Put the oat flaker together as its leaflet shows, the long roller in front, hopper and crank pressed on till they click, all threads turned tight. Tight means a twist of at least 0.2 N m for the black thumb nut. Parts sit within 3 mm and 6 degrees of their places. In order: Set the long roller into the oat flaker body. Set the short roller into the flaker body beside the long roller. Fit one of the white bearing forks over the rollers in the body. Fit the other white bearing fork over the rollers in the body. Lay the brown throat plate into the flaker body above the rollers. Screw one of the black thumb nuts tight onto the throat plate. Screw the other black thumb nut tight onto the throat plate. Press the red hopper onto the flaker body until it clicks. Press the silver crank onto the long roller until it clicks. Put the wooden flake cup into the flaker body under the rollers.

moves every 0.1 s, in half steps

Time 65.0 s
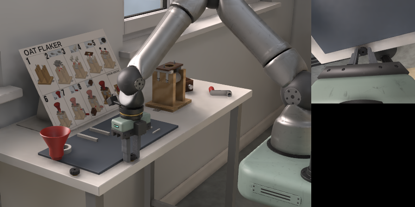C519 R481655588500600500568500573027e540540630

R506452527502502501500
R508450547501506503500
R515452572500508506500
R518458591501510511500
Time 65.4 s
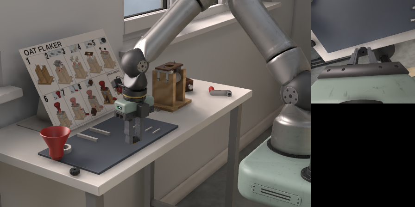C519 R483645596498600500570501571027e551534632

R518462602505512516500e582464519
R516464603507514523500e586462506
R515466607510514528500
R515464607513514531500
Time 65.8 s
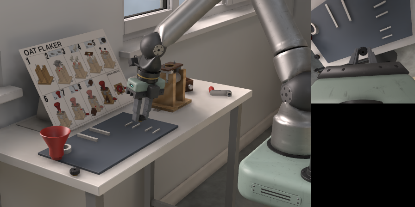C519 R487635621481598506577511563027e570525634

R515464605514514528500
R517464606512516521500
R519466607509516511500
R522466605505516504500
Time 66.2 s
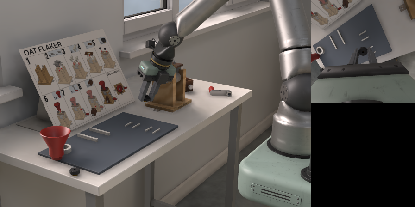C519 R491627645467593518581518556027e583519629

R525468602499516491500
R527470601491518482500
R529470601484516476500
R530468597481514473500
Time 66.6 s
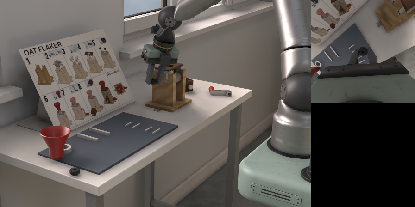C519 R496621665477596517588513545027e588524639

R528468597481514475500
R526470596482514478500
R526470596484512483500e484548552
R525470594489510488500e486544544
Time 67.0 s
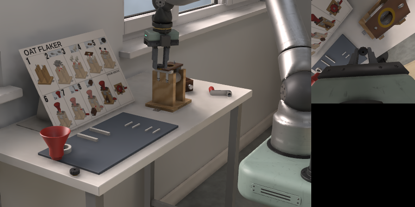C519 R502613689497600503594502534027e585534651

R521478582495508494500e488534532
R512490562499506497500
R509508538501504498500
R504518520
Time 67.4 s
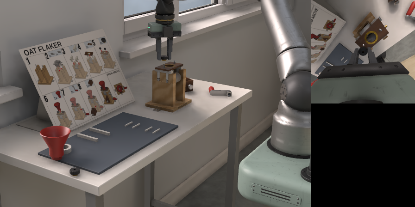C519 R506611703500600500596500529027e583541657

R500516506
R499508502
hold
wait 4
R500502500
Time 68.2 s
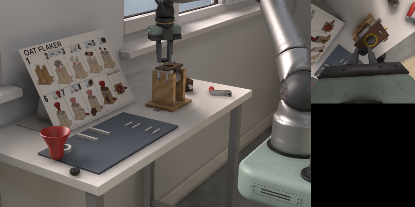C519 R506613704500600500596500529027e583541658

hold
R500504500
R500508500
R500510500
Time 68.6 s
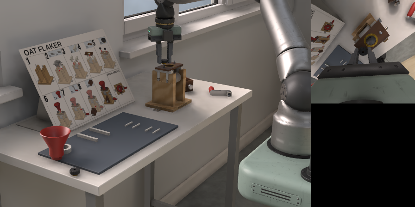C519 R506614704500600500596500529027e583542658

R500510500
R500508500
R500508500
R500508500
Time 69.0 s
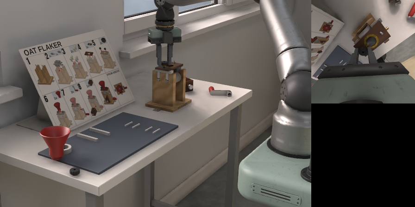C519 R506616704500600500596500529027e583542658

hold
hold
R500500500500550500492
R500500500500600500500
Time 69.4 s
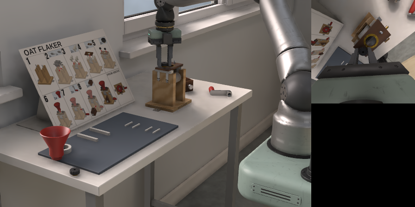C519 R506617704500600500597500524027e582541657

R500500500500616500500
R502500501500616500500e485484481
R502500501500618500500
R502500501500618500500
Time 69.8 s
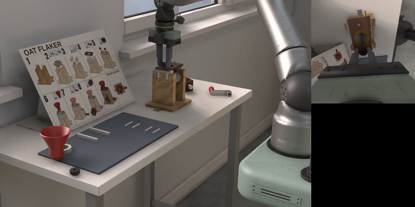C519 R506617704500600500574500432026e578538653

R502500501500618500500
R502500501500618500500
R502500501500618500500
R503500499501618498500e483488482
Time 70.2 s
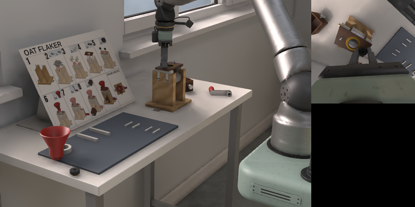C519 R506617704499600500493500400026e573534648

R503500499501618498500
R503500499500618500500
R503500499500618500500
R503500499501618498500
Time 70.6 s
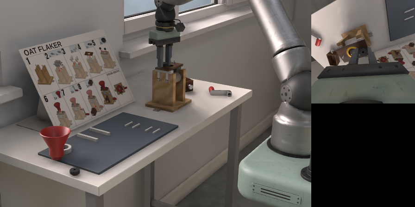C519 R506617704500600500418500443026e569532643

R503500499500618500500
R501500498500616500500
R501500498500618500500e481498486
R501500498500618500500
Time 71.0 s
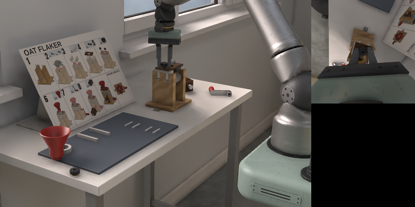C519 R506617704500600501404500529026e564531639

R501500498500618500500
R501500498500618500500
R501500498500618500500
R501500498500618500500
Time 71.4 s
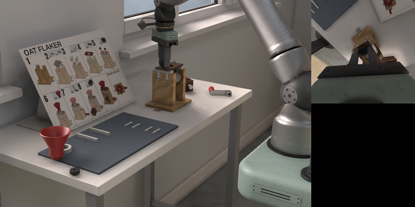C519 R506617704501600500462500593026e559531636

R500500500500618500500
R500500500500608500500e485502489
R500500500500568500500
R500500500500524500500
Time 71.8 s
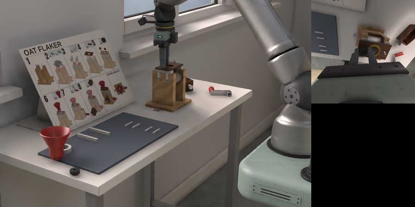C519 R506617704501600500532500595026e555531633

hold
hold
R500500500500450500510
R500500500500400500509
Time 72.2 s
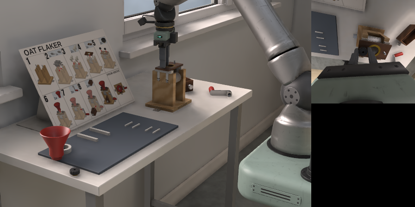C519 R506617704501600500522500598036e556531634

R500500500500384500500
R500500500500382500500
R500500500500382500500
R500500500500384500500e528500519
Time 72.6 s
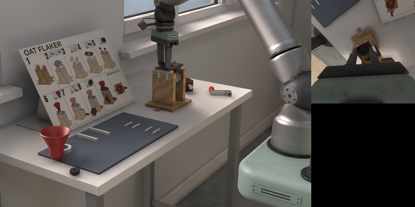C519 R506617704501600501447500585035e560531637

R500500500500382500500
R502500501498382499500
R500500500498382499500
R500500500500382500500
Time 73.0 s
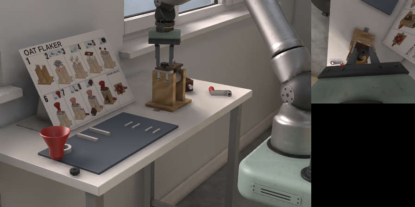C519 R506617704500600500401500511035e565532641

R500500500500382500500
R500500500500382500500
R500500500500384500500e524508522
R500500500500384500500
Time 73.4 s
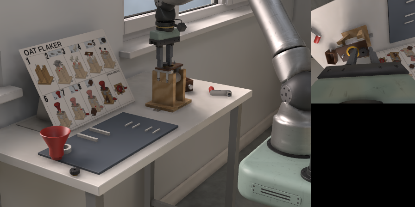C519 R506617704500600500437500422035e570533645

R500500500500382500500
R500500500500382500500
R500502500500382500500
R500502500501384498500e521516526
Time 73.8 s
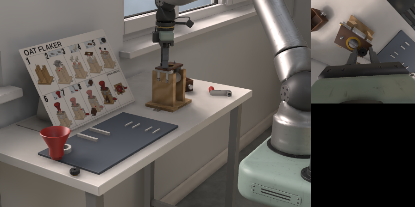C519 R506617704499600500522500402035e575535649

R500500500501382498500
R500500500500382500500
R500500500500384500500
R500500500498384499500
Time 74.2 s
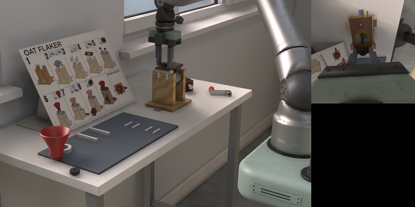C519 R506617704500600500584500446035e579538654

R500500500498382499500
R500502500500398500485e518520522
R500500500500482500500
R500500500500570500500
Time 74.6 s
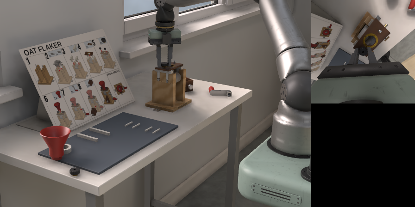C519 R506617704500600500599500512026e582542658

R500500500500612500500
R500500500500620500500
R502500501500620500493
R502500501500618500500e483486480
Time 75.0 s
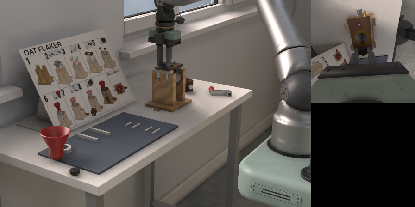C519 R506617704500600499574500432026e577537653

R502500501501618498500
R502500501501618498500
R502500501502618501500
R503500499500618500500
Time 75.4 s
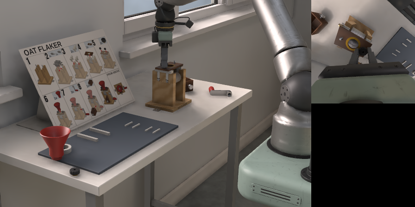C519 R506617704499600500493500400026e573534648

R503500499501618498500e481490481
R503500499501618498500
R503500499500618500500
R503500499500618500500
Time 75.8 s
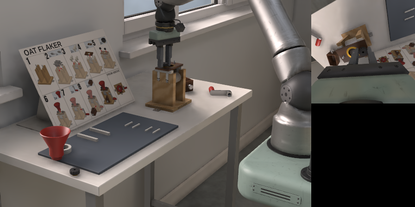C519 R506617704500600501418500443026e569532643

R503500499500618500500
R501500498500618500500
R501500498500618500500e481498486
R501500498500616500500
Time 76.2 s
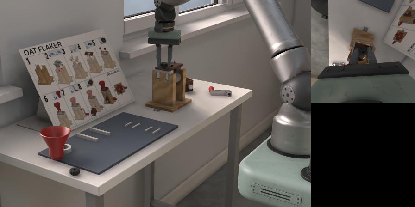C519 R506617704500600501404500529026e564531639

R501500498500618500500
R501500498500618500500
R501500498500618500500
R501500498500618500500
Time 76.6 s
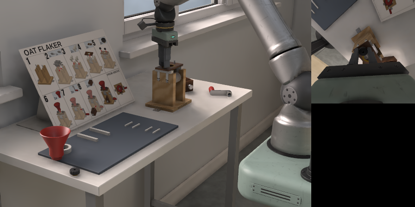C519 R506617704501600500463500593026e559531636

R500500500500616500500
R500500500500608500500e485500489
R500500500502568501500
R500500500502524501500
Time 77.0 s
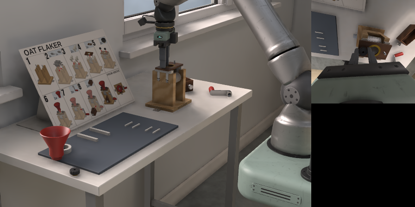C519 R506617704500600500534500594026e555531633

R500500500500504500500
hold
hold
R500500500500450500510
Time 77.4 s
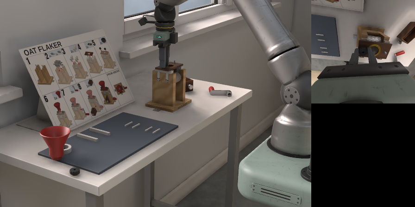C519 R506617704500600500531500595026e555531633

R500500500500400500509
R500500500500384500500
R500500500500382500500
R500500500500382500500
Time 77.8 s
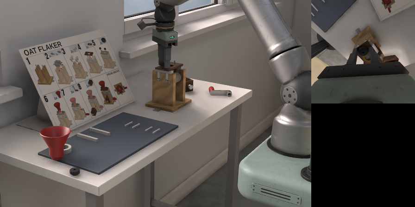C519 R506617704500600500447500585035e559531636

R500500500500382500500e526502518
R500500500500382500500
R502500501500384500500
R501500498500382500500
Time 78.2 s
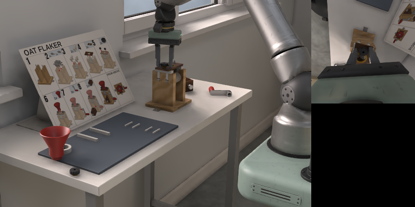C519 R506617704500600501401500512035e564531640

R500500500500382500500
R500500500498384499500
R500500500499382497500e524510524
R500500500500382500500
